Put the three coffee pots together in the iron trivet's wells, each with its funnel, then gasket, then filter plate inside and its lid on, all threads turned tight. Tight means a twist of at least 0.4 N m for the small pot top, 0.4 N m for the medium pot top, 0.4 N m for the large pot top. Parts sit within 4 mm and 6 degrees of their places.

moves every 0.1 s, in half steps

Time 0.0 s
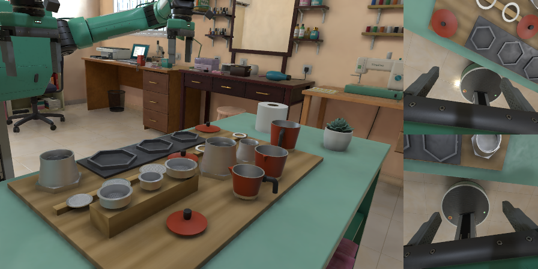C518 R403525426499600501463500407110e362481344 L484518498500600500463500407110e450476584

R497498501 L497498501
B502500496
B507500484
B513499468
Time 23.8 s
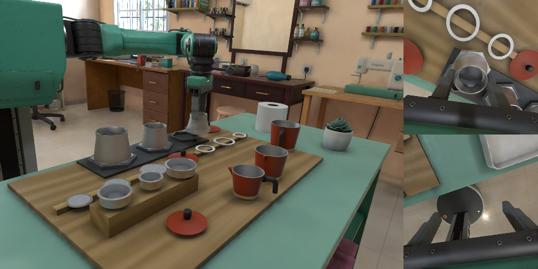C518 R371521376500600500426500432110e295483327 L500557477500600500467500406056e482504569

L441506543502492501500
L462514527500492500500
L481512512499494502500
hold
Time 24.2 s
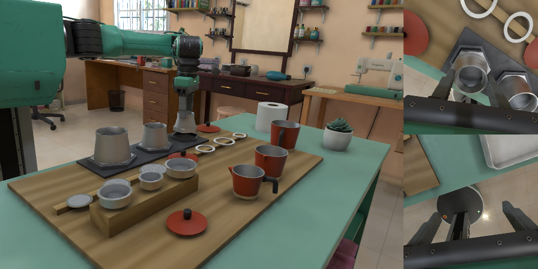C518 R372521376500600500426500432110e295483327 L492560484500600500472500404056e476506576

hold
L497496501
hold
hold
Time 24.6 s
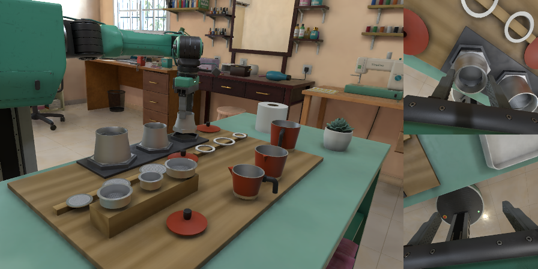C518 R372521376500600500426500432110e295483327 L492560484500600500472500404056e476506576

L499510502
L501522503
L500524504
L497520501
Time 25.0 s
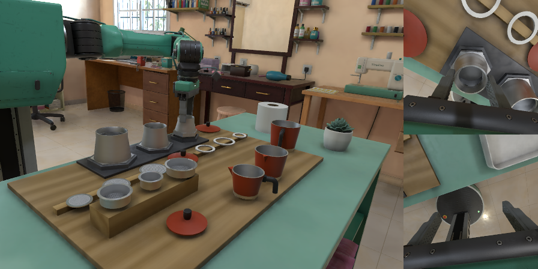C518 R372521376500600500426500432110e295483327 L492564484500600500472500404056e476506576

L497516501
L497514501
L497508501
L497504501500500500513
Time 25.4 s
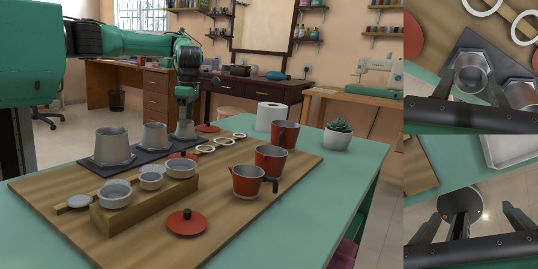C518 R372521376500600500426500432110e295483327 L492567484500600500472500404056e476506576

hold
hold
hold
hold
hold
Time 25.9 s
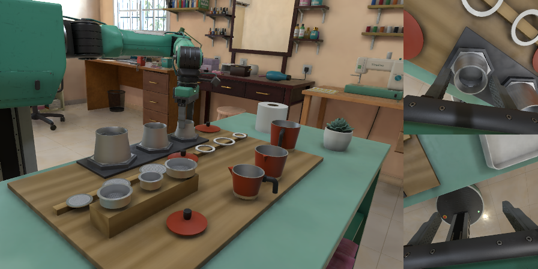C518 R372521376500600500426500432110e295483327 L492568484500600500472500404069e476506576

L497480501
L498462496
L498456478
L500464456
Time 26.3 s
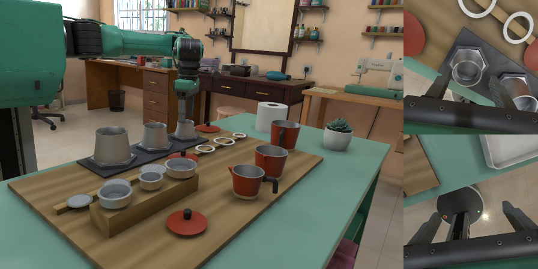C518 R371521376500600500426500432110e295483327 L492561481500600500472499404069e477505575

L500476427
L500486406501500498460e564470408
L502490395501500498460e565468397
L502492395500500500464e556466396
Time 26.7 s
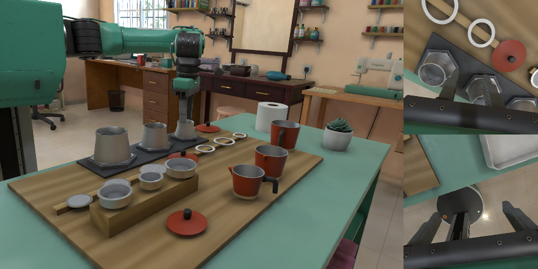C518 R372521376500600500426500432110e295483327 L493558461500600500472500404030e489500557

L501494397e549474394
L502492395e542476390
L500494394
L501494397
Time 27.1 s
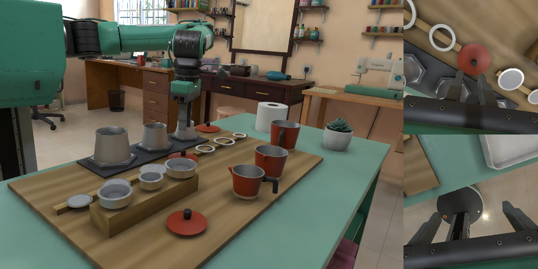C518 R372521376500600500426500432110e295483327 L493557438499600501472501404027e498495534

L501494397
L501494397
L502492395
L502494395e502490395
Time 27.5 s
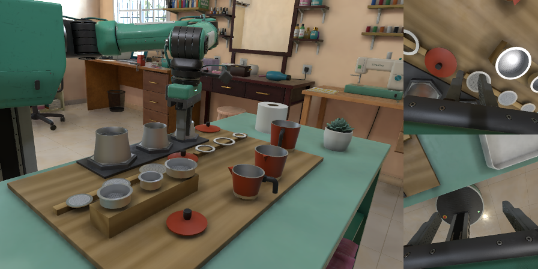C518 R371521376500600500426500432110e295483327 L494556416499600501472500404027e502493511

L502498400e496494397
L502502407e492498408
L500512431
L500518459
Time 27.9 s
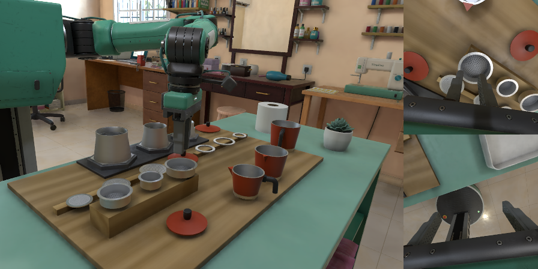C518 R371521375500600500426500432110e295483327 L494558398499600501472501404027e500492492

L501512482
hold
L499498502498500499500
hold
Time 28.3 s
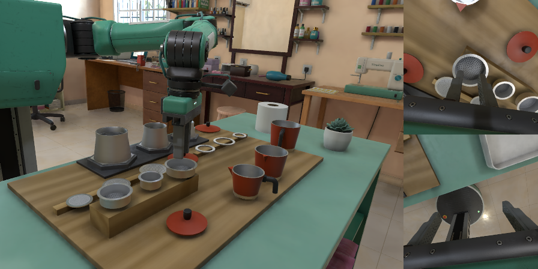C518 R371521376500600500426500432110e295483327 L494559397500600500472500404027e500493489

hold
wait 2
L500498504
hold
hold
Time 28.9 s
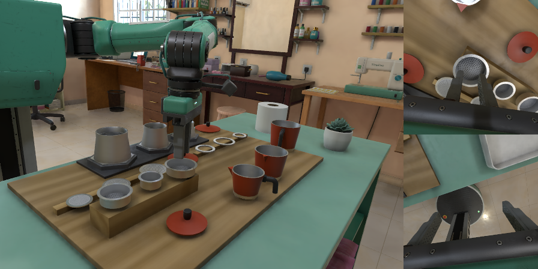C518 R371521375500600500426500432110e295483327 L494559397500600500472500404027e500493490

L499498502
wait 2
L499514502
L497528501
L497532501
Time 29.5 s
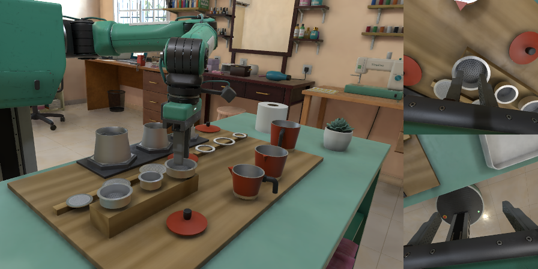C518 R371521376500600500426500432110e295483327 L494563397500600500472500404027e500495490

L499526502
L498516503
L499504502500500500516
L499496502
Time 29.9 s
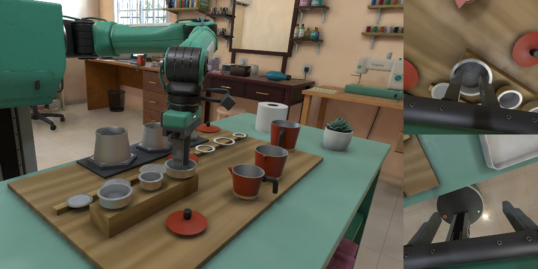C518 R371521376500600500426500432110e295483327 L494566397500600500472500404039e500496489

hold
L499496502
hold
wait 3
L499482502
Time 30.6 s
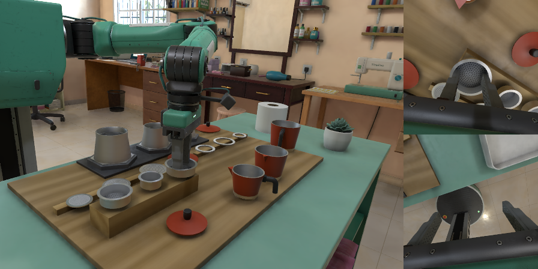C518 R371521375500600500426500432110e295483327 L494566397500600500472500404039e500496489

L499468502
L497456501
L494454503
L481454512
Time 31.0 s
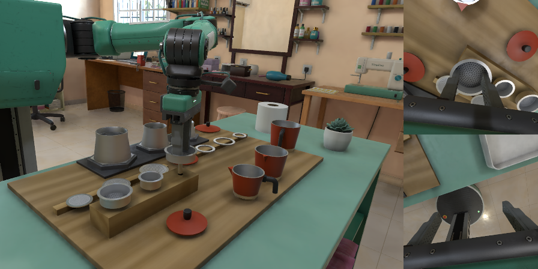C518 R371521375500600500426500432110e295483327 L493557397500600500472500404039e500493490

L466456524
L440460542e500474528
L419464553
L410470557
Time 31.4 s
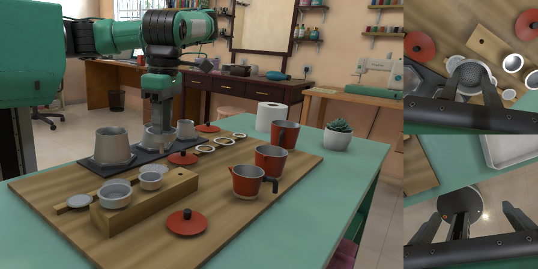C518 R371521376500600500426500432110e295483327 L480549406500600500472500404039e500488496

L409472559
L409474559
L410474562e498480524
L408474561
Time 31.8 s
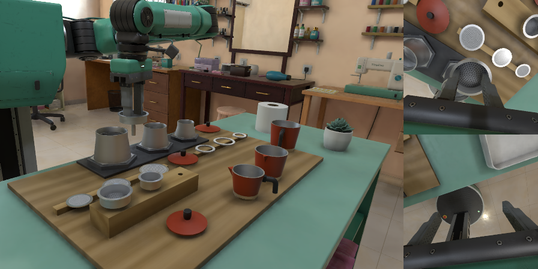C518 R371521375500600500426500432110e295483327 L461544419500600500472500404039e500485503

L412476558
L425492547
L445510536
L469530519
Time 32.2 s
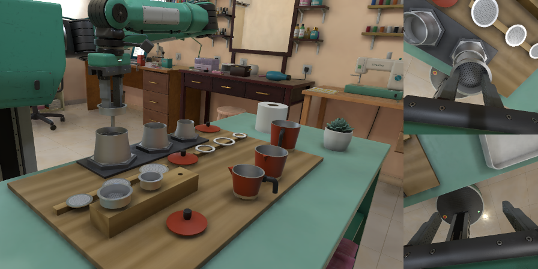C518 R371521376500600500426500432110e295483327 L447544428500600500472500404039e500483505

L489544507e504518493
L498548503e502518492
L499542502
L499524502
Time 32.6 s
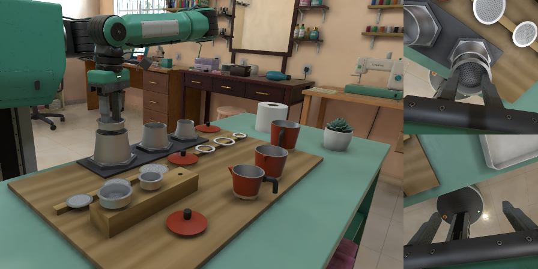C518 R371521375500600500426500432110e295483327 L447553428500600500472500404039e501487503

L499508502
hold
hold
hold
L499504502
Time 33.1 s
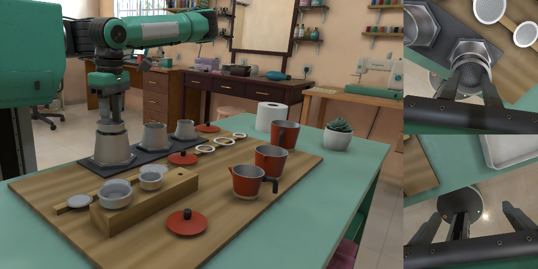C518 R371521376500600500426500432110e295483327 L447554428500600500472500404039e501487503

L499510502
L499516502
L499520502
L499518502
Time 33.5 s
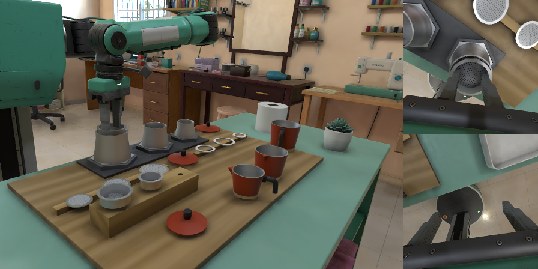C518 R371521375500600500426500432110e295483327 L447558428500600500472500404039e501489503

L499512502
hold
L499500502
hold
hold
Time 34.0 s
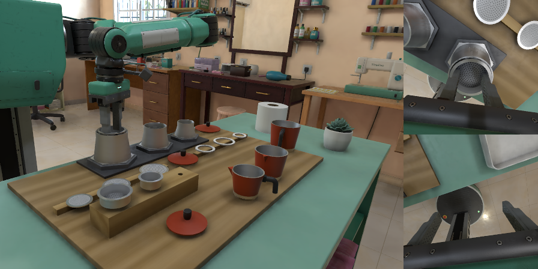C518 R371521376500600500426500432110e295483327 L447559428500600500472500404039e501490503

L499512502
L499522502
L499518502
L499508502
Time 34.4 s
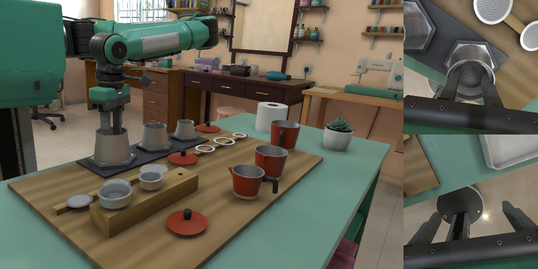C518 R371521375500600500426500432110e295483327 L447562428500600500472500404039e501492502

hold
hold
L499498502500500500492
hold
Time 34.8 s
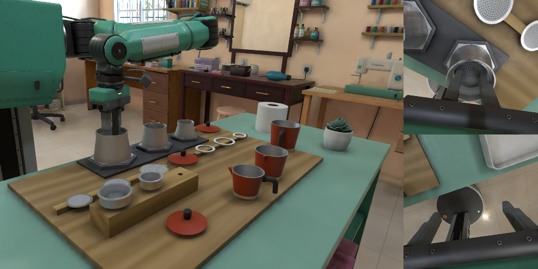C518 R371521376500600500426500432110e295483327 L447563428500600500472500404031e501492502

hold
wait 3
L499476502
L499454497e498474503
L506452478e497474489
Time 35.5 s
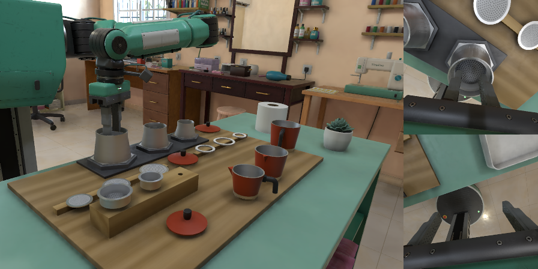C518 R371521376500600500426500432110e295483327 L447558428500600500472500404031e501490503

L512464454e495480468
L523482428e495490449
L530494407500500500484e491498431
L532502399e490506425
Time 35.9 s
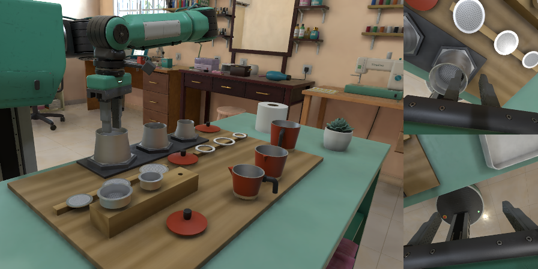C518 R371521375500600500426500432110e295483327 L452554414499600501472500404029e500487493

L532502399e484506419
L534502400e482506423
L534502400
L533502397
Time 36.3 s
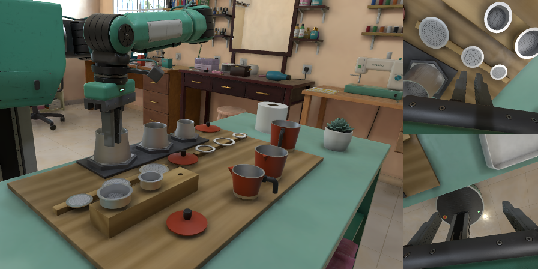C518 R371521375500600500426500432110e295483327 L459554391499600501472501404015e496488476

L532504399
L533508401
L532510408
L522518432
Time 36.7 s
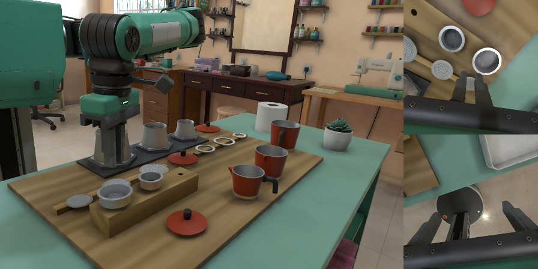C518 R371521375500600500426500432110e295483327 L465556370499600501472501404015e489492460

L515522458
L508516482
hold
hold
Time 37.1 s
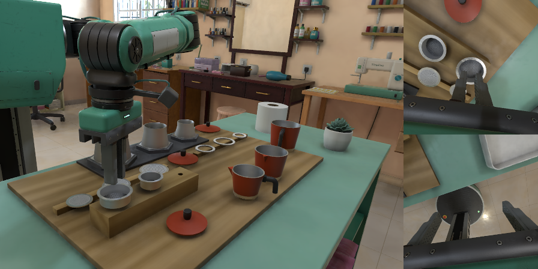C518 R371521375500600500426500432110e295483327 L467559364499600501472500404015e486494455

hold
L499498502498500499500
hold
L499502502
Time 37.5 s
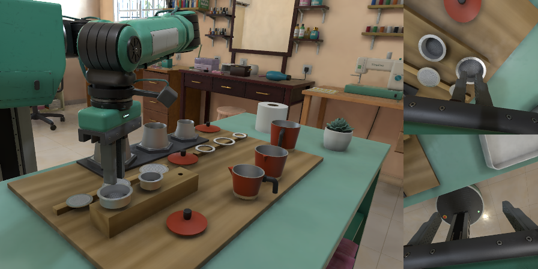C518 R371521375500600500426500432110e295483327 L467559364500600500472500404015e487494455

L499514502
L499528502
L501532503
L500526504
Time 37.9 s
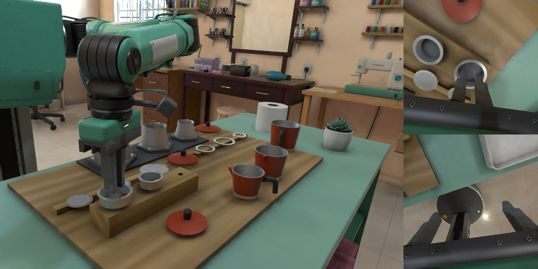C518 R371521375500600500426500432110e295483327 L467564364500600500472500404015e487497455

L498514503
L499504502500500500515
L499498502
hold
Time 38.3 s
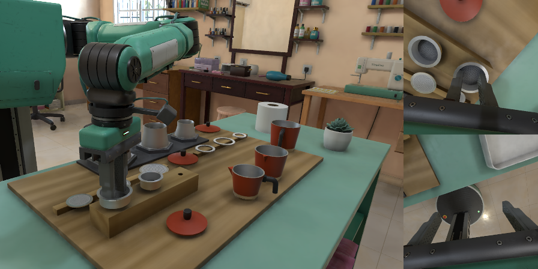C518 R371521375500600500426500432110e295483327 L467566364500600500472500404026e486498454

L501496503
hold
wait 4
L498474503
L499450506e497468501
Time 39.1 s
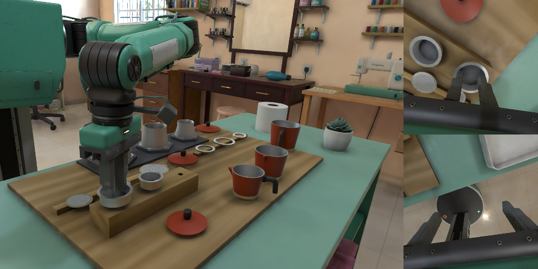C518 R371521375500600500426500432110e295483327 L467565364500600500472500404026e487497455

L500444525e508468518
L501456551e520474541
L503470580e532484564
L502480598e537486581
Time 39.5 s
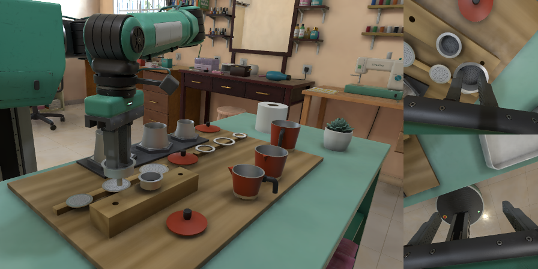C518 R371521375500600500426500432110e295483327 L467555373500600500472500404026e491490464

L502484607
L502486607
L502488607
L502488607
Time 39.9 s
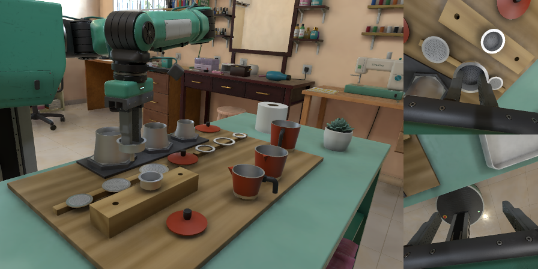C518 R371521375500600500426500432110e295483327 L468552395500600500472500404026e498488484

L502486607
L502486607
L502488607
L502488607e502500602
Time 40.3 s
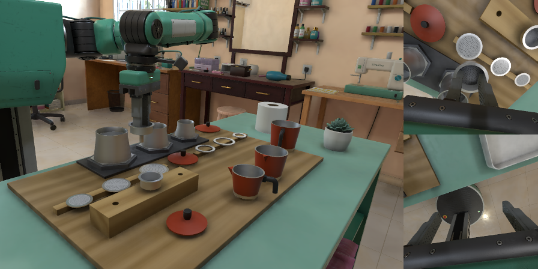C518 R371521376500600500426500432110e295483327 L469550418500600499472499404026e501488505

L502486607e495498605
L502486607
L502486607
L502490607
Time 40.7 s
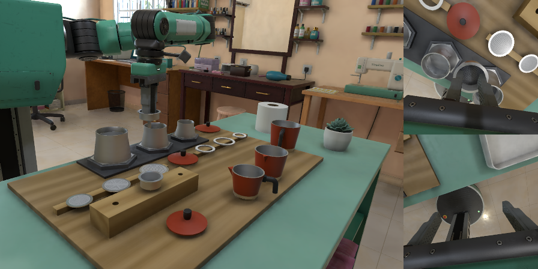C518 R371521376500600500426500432110e295483327 L469547440500600499472500404026e499490529

L500496597
L501506583
L500524553
L500538525
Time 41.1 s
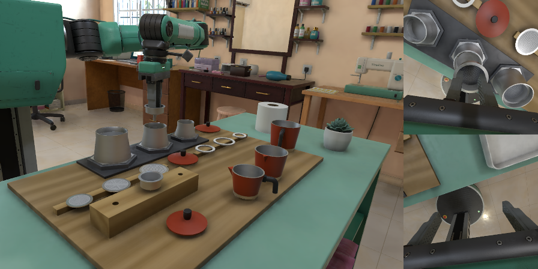C518 R371521376500600500426500432110e295483327 L470549457500600499472499404026e494495547

L499542506
L499538502
L497524501
hold
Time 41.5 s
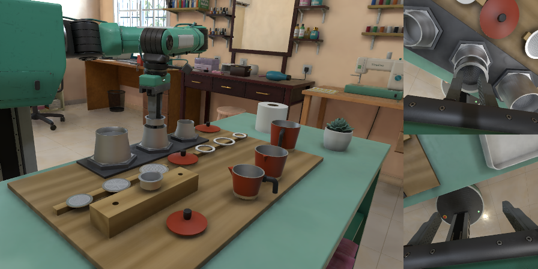C518 R372521376500600500426500432110e295483327 L470557458500600500472500404026e494498548

hold
hold
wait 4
L498498499
hold
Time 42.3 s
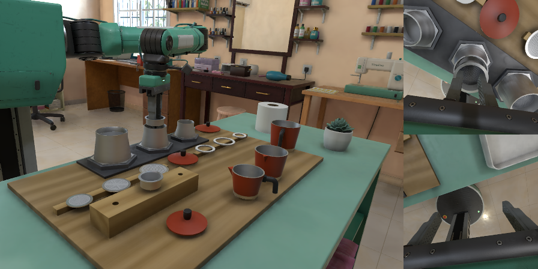C518 R371521376500600500426500432110e295483327 L470557458500600500472500404026e494498548

hold
hold
L499504502
L501510503
L501516503e500498496
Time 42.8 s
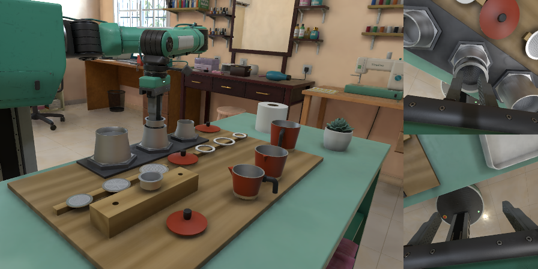C518 R371521376500600500426500432110e295483327 L470558457500600500472500404026e494498548

L499520502
L497516501
L497512501
hold
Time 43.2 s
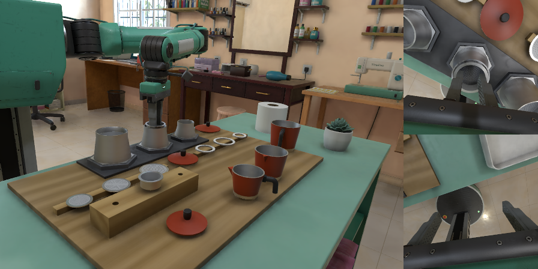C518 R371521376500600500426500432110e295483327 L470562457500600500472500404026e494498547

hold
hold
L498512503
L499524502
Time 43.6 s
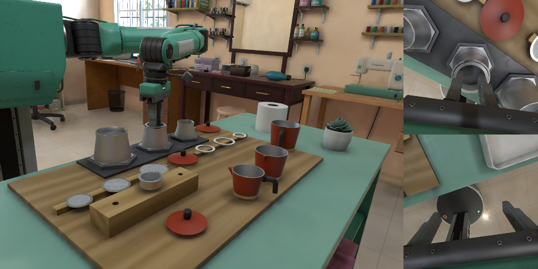C518 R371521376500600500426500432110e295483327 L470563458500600500472500404026e494499547

L497520501
hold
L497500501
L499498502500500500492
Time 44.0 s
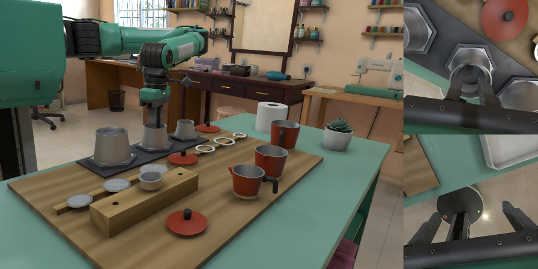C518 R371521376500600500426500432110e295483327 L470566458500600500472500404026e494499547

hold
hold
hold
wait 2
L497476501
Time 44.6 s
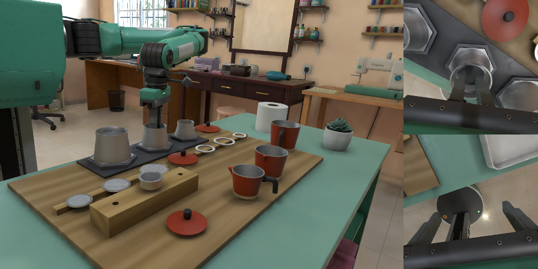C518 R371521376500600500426500432110e295483327 L470566458499600500472500404018e494499547

L498454496
L501450478
L504462452
L509478423e527470416
